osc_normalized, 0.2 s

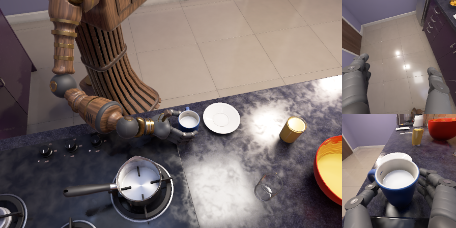R 636 -336 23, 61 70 -38, 75 -66 0, 84, tips 0 -51 145, 23 50 147, 0 50 147, -23 50 147. L 448 626 438, 48 49 -73, 53 -82 -20, 126, tips 0 76 145, 23 -74 147, 0 -74 147, -23 -74 147. Camera 863 -816 885, -29 47 -83, 85 53 0

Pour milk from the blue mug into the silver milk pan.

[-0.001, -0.005, 0.002, 0.000, 0.000, 0.001, -0.23, 0.000, 0.000, 0.000, 0.000, -0.091, 0.001, 0.000, -0.091, 0.001, 0.000, -0.091, 0.001, 0.001, -0.001, 0.005, 0.000, 0.000, 0.001, -1.00, 0.000, 0.000, 0.000, 0.000, 0.000, 0.000, 0.000, 0.000, 0.000, 0.000, 0.000, 0.000]
